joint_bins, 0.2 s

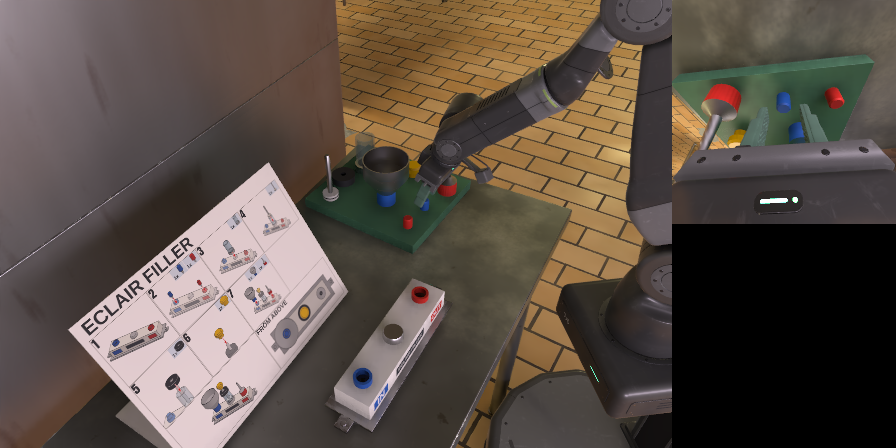R joints 34 28 104 -5 29 12, 407 -329 915, 24 -22 -95, 68 74 0, 40. Torso joints 418. Camera 625 575 1668, -2 -74 -67, -99 8 -7

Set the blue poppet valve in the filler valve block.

128 132 130 127 123 129 94 128
